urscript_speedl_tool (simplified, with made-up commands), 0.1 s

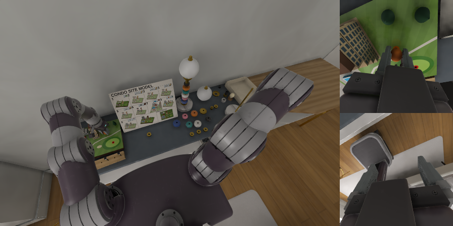R 299 729 246, 0 100 1, 100 -1 9, 94. L -443 816 386, 1 100 -1, 98 -1 -18, 25. Base. Camera 868, 0 83 55, 100 0 0

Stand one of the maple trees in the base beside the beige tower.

right: speedl(in_tool([0.000, 0.000, 0.000, 0.00, 0.00, 0.00]), a=5)
right: rq_move(0)
left: speedl(in_tool([0.000, 0.000, 0.000, 0.00, 0.00, 0.00]), a=5)
left: rq_move(254)
set_base([0.000, 0.000, 0.00])
